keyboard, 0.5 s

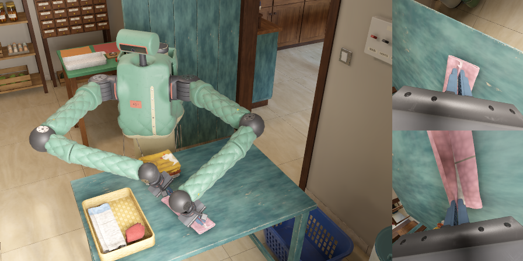R -128 1233 1389, 41 85 32, -67 52 -53, 4. L 15 1234 1209, 41 85 32, -67 52 -53, 5. Base. Camera 1282, 0 54 84, 100 1 0

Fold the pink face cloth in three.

R> a4 f11 s2 i2 l2 x4 L> a4 f11 s3 i2 l2 x1
